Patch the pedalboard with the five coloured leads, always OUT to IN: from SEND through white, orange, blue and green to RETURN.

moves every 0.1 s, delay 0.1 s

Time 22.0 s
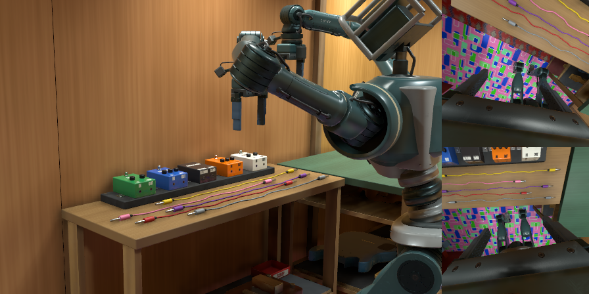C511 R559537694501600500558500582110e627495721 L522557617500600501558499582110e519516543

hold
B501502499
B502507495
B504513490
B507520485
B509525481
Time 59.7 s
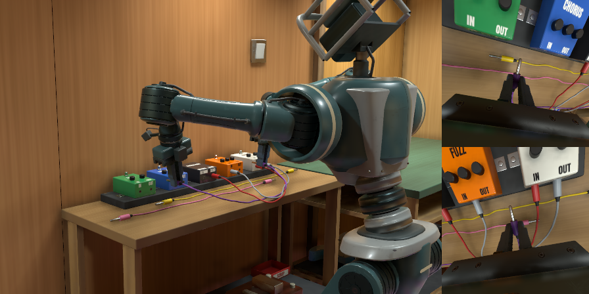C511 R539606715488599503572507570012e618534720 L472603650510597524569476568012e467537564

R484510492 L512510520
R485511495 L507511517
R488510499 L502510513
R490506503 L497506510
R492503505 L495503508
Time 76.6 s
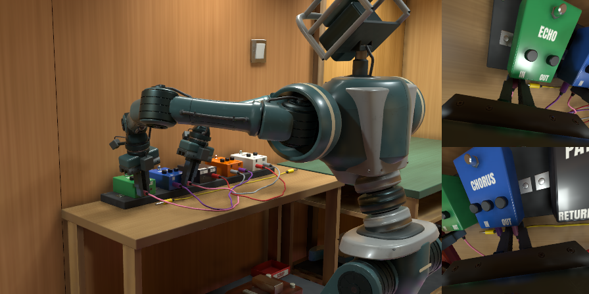C511 R477612674473595487568529567012e565548694 L448609645507598521570480569012e467539565

hold
hold
R501499499 L501499499 B500500500
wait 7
R500499500500500500510 L501499500500500500510
R500499500500500500508 L501499500500500500508
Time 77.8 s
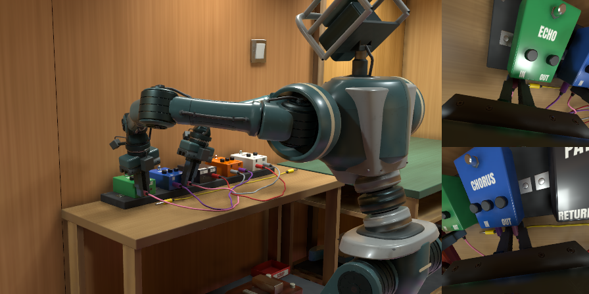C511 R477612674472595487568529567012e566548694 L448610645507597522570480569012e467539565

R501500500
L499501499
R501499500 L499500499
R503495500 L501495497
R508490502500501500500 L503489496500499500500
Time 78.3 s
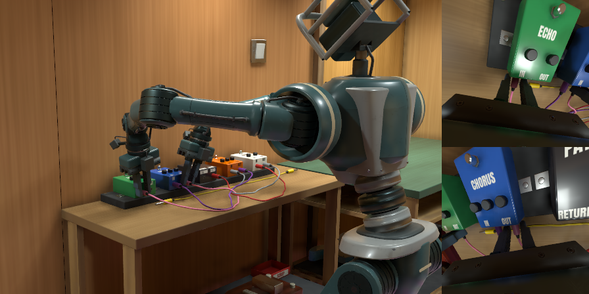C511 R477611674472595487568529567020e566547694 L448609645507597522570480569020e467539565

R515485508500504499500 L503484497500495500500
R521482517500508498500 L503481499499491500500
R527482525500513497500 L504482501498487500500
R532484530500516496500 L505485503499484500500
R534487532500517496500 L506489504499483500500
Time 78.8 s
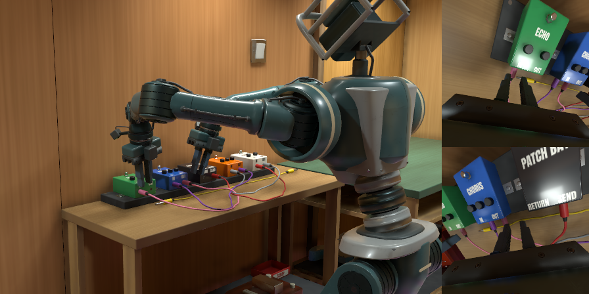C511 R487603681473596491577527558020e574541702 L449601644504598521560481577020e467535562

R535490533499518496500 L505491504498482500500
R535494534499518496500 L506494504498482500500
R534498533500517496500 L506497504499482500500e502490506
R535500533500517496500e529491513 L505500504499482500500e502491507
R535500533500518496500 L505500504498483500500
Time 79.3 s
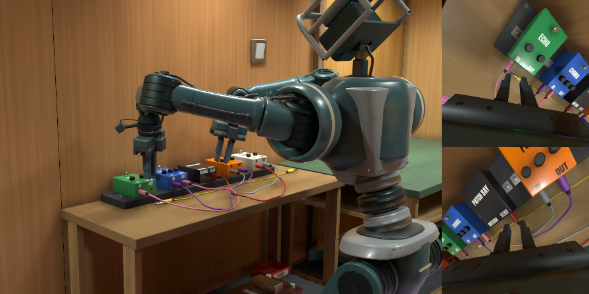C511 R506599699478598499593521529020e591535713 L453597646497598518531483594020e468530564

R535500533500518496500 L506500504498482500500
R535501533500517496500 L506500504499482500500
R535500533500517496500 L506500503499482500500
R535500533500518496500 L506500503498482500500
R535500533500518495500 L506500504498482500500
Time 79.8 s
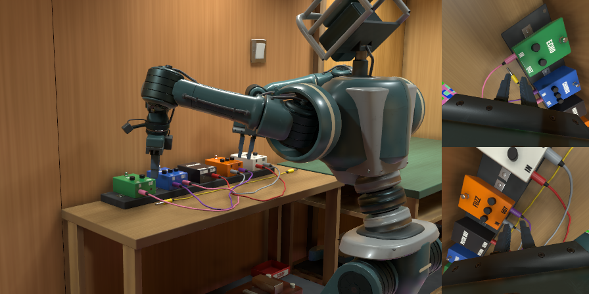C511 R526599717485599505599515496020e608532719 L456597648492599513497486599020e469528568

R535500532500517496500e524498504 L506500504499483500500
R535500533500517496500e524498503 L506500503499482500500
R535501532500517496500e522500502 L507500503498482500500
R534502531500517496500e521500501 L506502504498483500500
R534504532500517496500 L506504504499483500500
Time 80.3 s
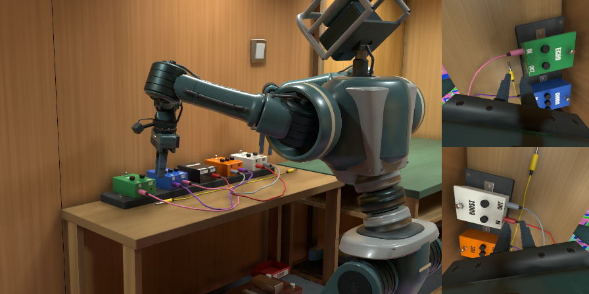C511 R546599734495600508592507463020e622532720 L459597650489599506464490593020e470525574

R532508530500516497500 L506508503499484500500
R530514527500515497500 L505513502499485500500
R528516525500514497500 L505516502499486500500
R524516522500512497500 L505517502499488500500
R518513516500509498500 L503513502499491500500
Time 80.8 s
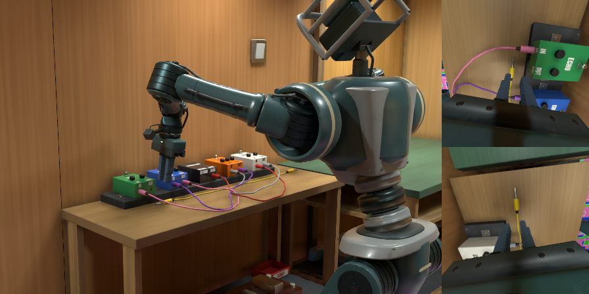C511 R564604750504600507577502437020e631535721 L462602652488599500438492578020e471526580

R511508510500506498500 L502508501499495500500e502500507
R505503504 L501503500500498500500
hold
L500500500500500500500
hold
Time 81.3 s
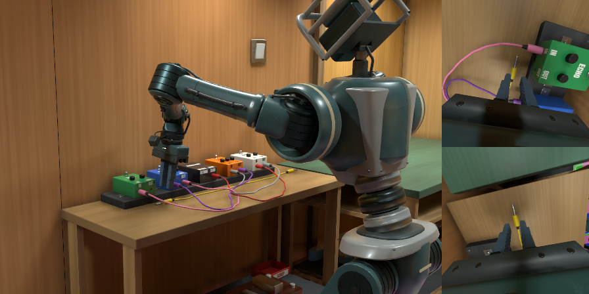C511 R570608755507600506571499429020e632537721 L463606652488599498430493571020e472527583

R499502500 L500502500
R499507500501500501500 L500507500
R500512499e500500500 L501513500
R500518499500501500500 L502518501
R499520499500501500500 L501520501
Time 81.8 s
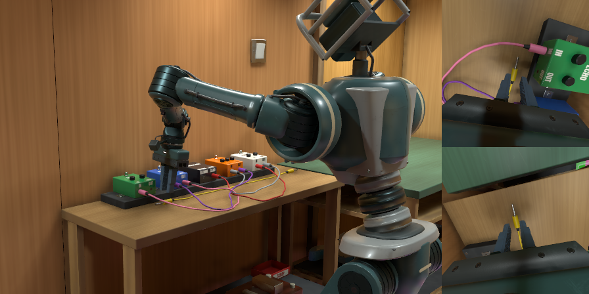C511 R570612755507600507571500429020e632537721 L464610652488599498430493571020e471528584

R499519500 L500519500500499500500
R500515500 L500515500
R500509500 L500509500
R500505500 L500505500
R500502500
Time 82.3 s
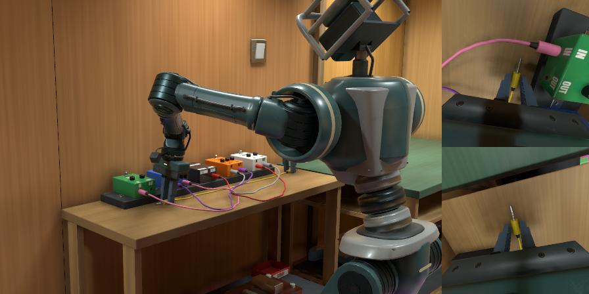C511 R569620754507600507570500429020e630541722 L464618652488599498430493571020e471533586

hold
hold
R500500500500500500480 L500501500500500500480
hold
hold
hold
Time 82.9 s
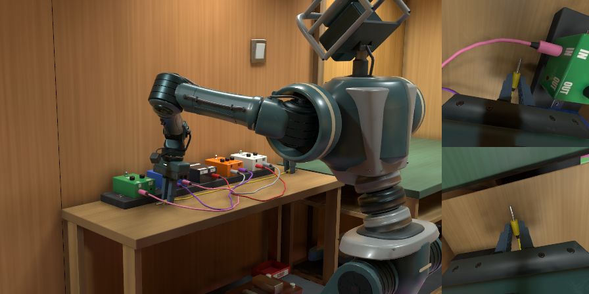C511 R569621754507600507570500429013e630541722 L464619652488599498430493571013e471533586

hold
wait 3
R503498496 L503499497
R506495492 L507496493e498498491
R510489487500498500500 L512489488500502500500e496499483
R513483482500496501500 L516482485500505500500
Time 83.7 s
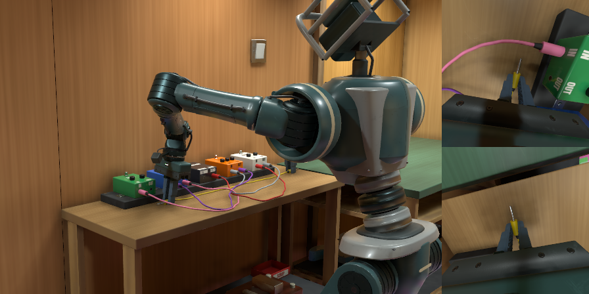C511 R571619753507600507570501429012e632540722 L465618651488599498430493571012e471532584

R513475480500492501500 L517474484501508500500
R510470479500487502500 L516469485501512500500
R504471475500484502500 L513470485500516500500
R497474470500483502500 L510474484500518500500
R490479465499482502500 L508480482501518499500
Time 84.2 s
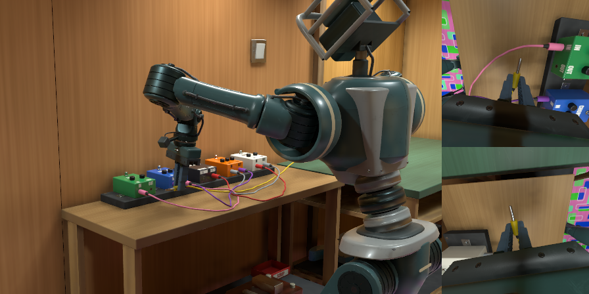C511 R576608743502600509580503441012e646536719 L473606643487599501442491581012e470526571

R486485461499482502500e499492499 L506485480501517499500
R484487458500482503500e495490499 L505487480501518500500
R484488458500482503500 L505488480501518500500
R482489459499482502500 L504489481500518500500
R479491461499482502500 L501490484500518500500
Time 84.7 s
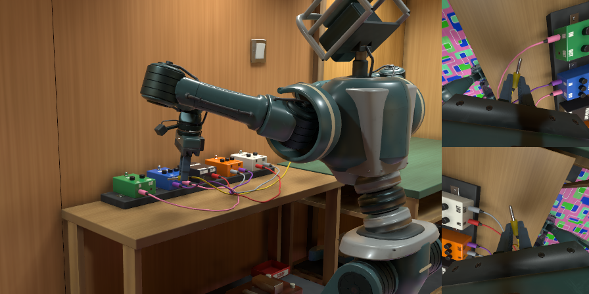C511 R568597720494599508596508475012e646532718 L477595631489599509477489597012e470526555

R474495465500482503500 L496494489501518499500e503502481
R468499470500483503500 L492498495501517499500
R463501475499483503500 L487502500501517500500
R459503478499482503500 L484505502501518500500
R458504479500482503500 L483504503501518500500
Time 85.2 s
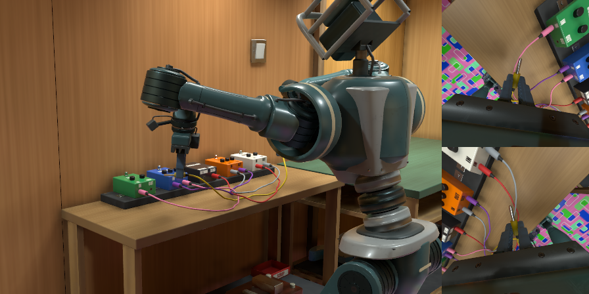C511 R552595702487599505599512509012e630529720 L475593627493599514511487599012e471528546

R458504479500482503500e459498496 L483504503501518500500
R460505480500482503500 L483505504501518500500
R461506482500483503500 L483507505501518500500
R462510486500482503500 L483510506501519500500
R464513491500482504500 L482512508501518500500
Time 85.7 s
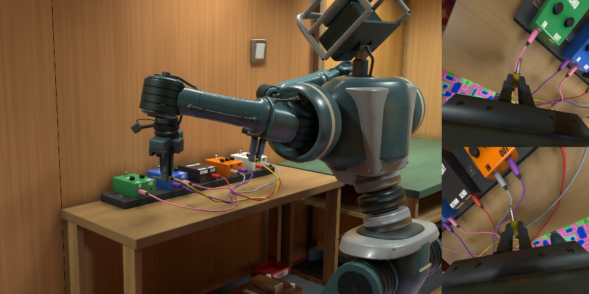C511 R529597691482598499589517542012e608529718 L465596629499598517544485589012e470531546

R468515494500484504500 L483513510501517500500
R471514496500485503500 L485514509501516500500
R479511498500488502500 L488511506501512500500
R487507499500493501500 L492507504501508501500
R494503500500497501500
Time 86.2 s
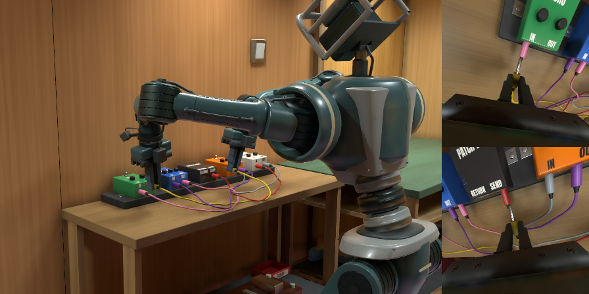C511 R512605688478597492572521566012e594537715 L456602634505598519568483571012e468535551

L500500501
Le500496503
hold
hold
R496501497 L503501504500500499500
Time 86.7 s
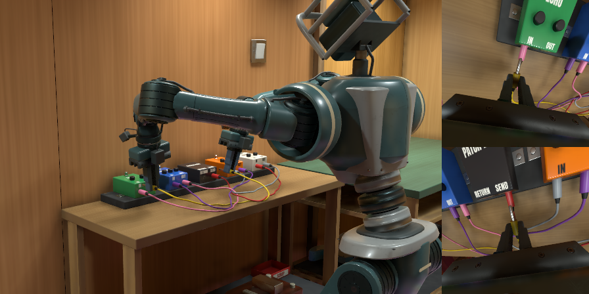C511 R511605688477597492570522568012e593538714 L456603634504598519570484569012e468534552

R492502493 L507502509
R487505489 L512505515
R483507488501500500500 L514508518
R482510491 L511510517
R485511495 L506511515
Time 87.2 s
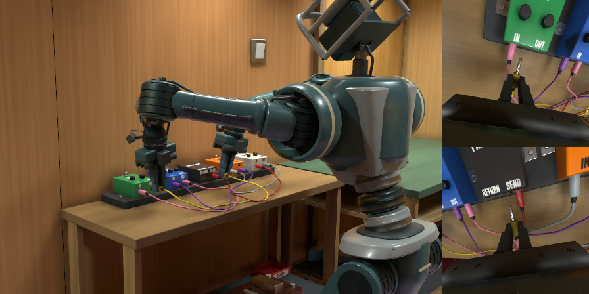C511 R505607684478597492570522568012e587539711 L460605640505598519570483569012e468535558

R488509500 L501509513
R490506503 L497505510
R492503505 L495502507
R494500506 L494501506
R496499505 L495500505
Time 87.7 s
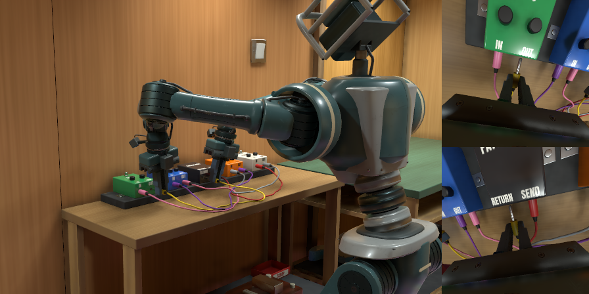C511 R499612684478597493570521568012e581542708 L460609647505598519570483569012e467536565

R497500503 L497500503
L498499502
hold
hold
R500499500
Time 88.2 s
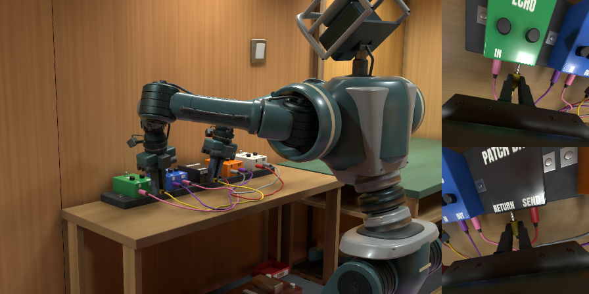C511 R497612686478597493570521568012e581543708 L459609648505598519570483569012e467537567

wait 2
R498500502 L498499502
R496500504 L496499504
R494500506 L494499506
R492500508 L493500508
R490500510 L490500510
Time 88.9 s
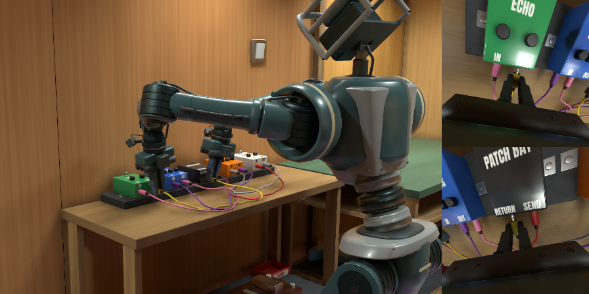C511 R496612687478597492570521568012e580543707 L458609649506598518570483569012e467537568

R489500510 L490500510
R487500512 L488500512
R487500513 L487499513
R490500510 L490499510
R490500510501500502500 L491499510e501497506
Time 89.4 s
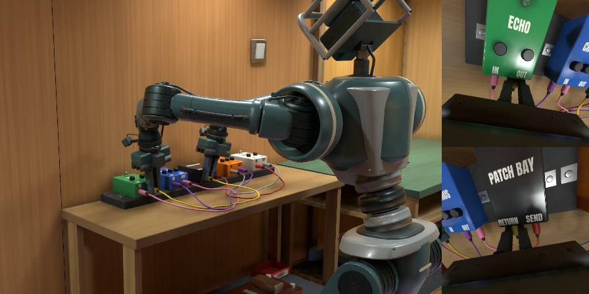C511 R493611690480598491570521568012e577545705 L455609652506598517570484569012e467538573

R490500509 L492499509
R492500507 L493499507
R495500504 L497499504
R498500501 L500499501
R500500499e505494503 L502499499
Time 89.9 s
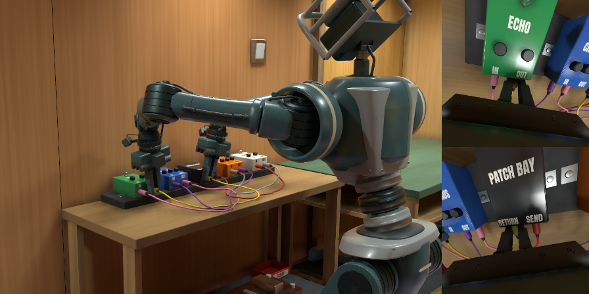C511 R493612690480598491570521569012e577545705 L455609652506598517570483569012e467537573

R502500498 L503499498
hold
hold
R501499499 L501499499 B500500500
hold
hold
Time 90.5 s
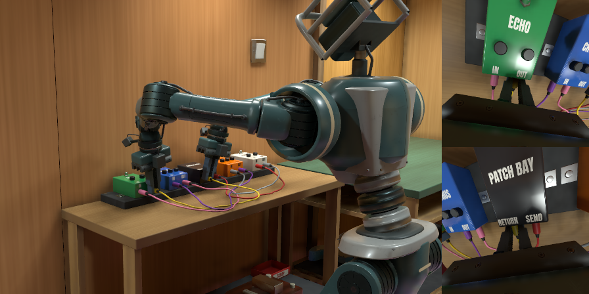C511 R493612690478597492570521568012e578544706 L455609652505598519570483569012e467537571

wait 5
R501499500500500500510 L501499500500500500510
R501499500500500500508 L501499500500500500508
R500500500 L500500499
hold
hold
R502497499 L501497499
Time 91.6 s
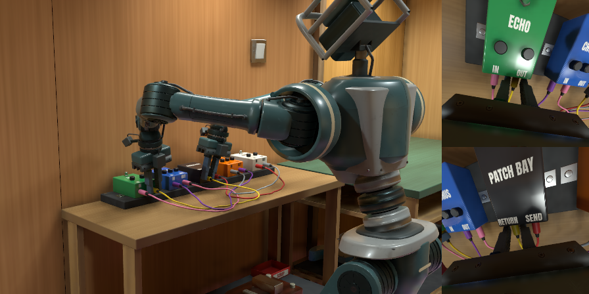C511 R493612690478597492570521568020e578544706 L455609652505598519570483569020e467537571

R504493498 L503492497
R509485501502500500500 L505484495500500501500
R515477504503500500500 L506478494500500503500
R521472508505500501500 L508473495500500504500
R528469511507500500540 L512471496501500505540
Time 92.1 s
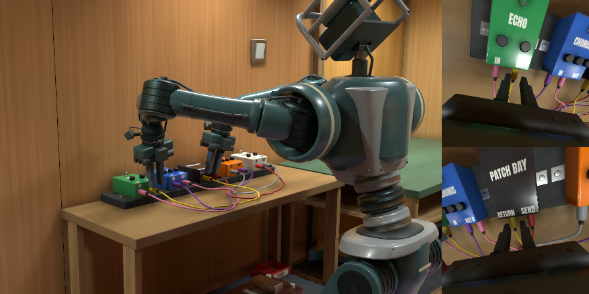C511 R497605690478597494570520569020e582539708 L457603650503598519571484569020e467534568

R534470514508501500540 L515472496501500507540
R537474515508501500540 L518476496501500508540
R539477516508501500540 L519478496501499508537e505483493
R540479516509501499540 L519481495501499507500
R540481516509501499540 L519483495501500507500
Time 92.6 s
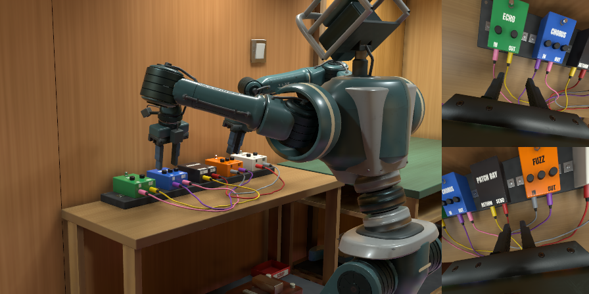C511 R516590697477597509571510570020e599527715 L465589648490597521572493569051e469525562

R537484515507500500540e536487505 L518484496501500507500
R530487513506500500532 L514487497500500505500
R520491508504501499500 L510491498500500503500
R510495504502501499500 L505496499500500502500
hold
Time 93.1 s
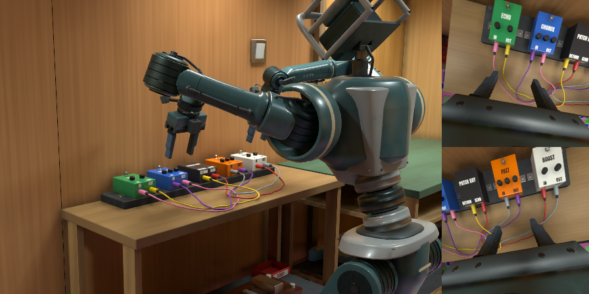C511 R534581704477595522571501570065e616521717 L474581645479595522572500569070e471520560

hold
hold
R500500500
hold
hold
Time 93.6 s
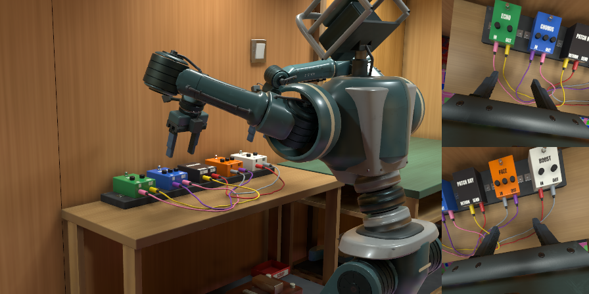C511 R535581704478595523572500570070e617521717 L474581645478595522572500569070e471520560

hold
hold
hold
hold
hold
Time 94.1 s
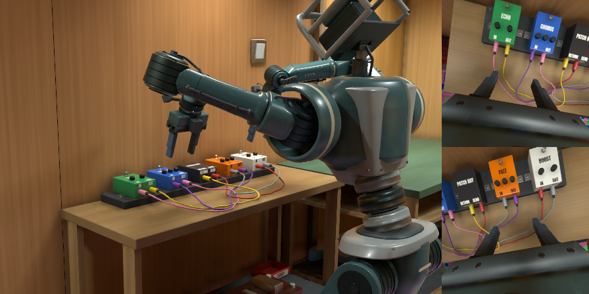C511 R535581704478595523572500570070e617521717 L474581645478595522572500569070e471520560

done
